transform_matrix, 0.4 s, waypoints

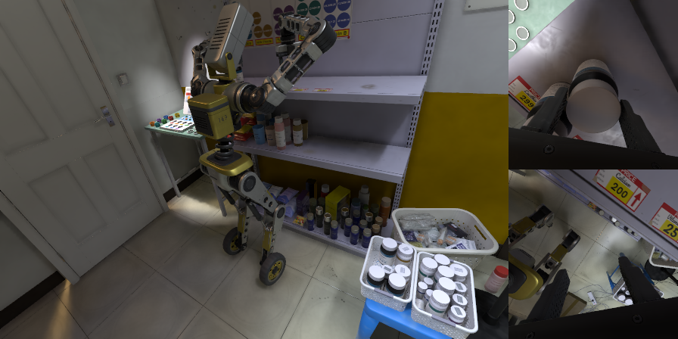R 339 -136 1202, 0 0 -100, 83 -55 0, 64. L 495 441 1188, 0 0 -100, 78 -63 0, 64. Base. Camera -621 -903 1448, 54 65 -53, 70 -70 -15
right matrix: 0.555 0.832 0.000 0.339 0.832 -0.555 0.000 -0.136 0.000 0.000 -1.000 1.202; gripper: 0.064
left matrix: 0.632 0.775 0.003 0.495 0.775 -0.632 0.001 0.441 0.002 0.002 -1.000 1.188; gripper: 0.064
base: 0.000 0.000 0.000

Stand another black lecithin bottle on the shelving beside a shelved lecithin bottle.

left matrix: 0.633 0.774 0.003 0.487 0.774 -0.633 0.000 0.425 0.002 0.002 -1.000 1.237
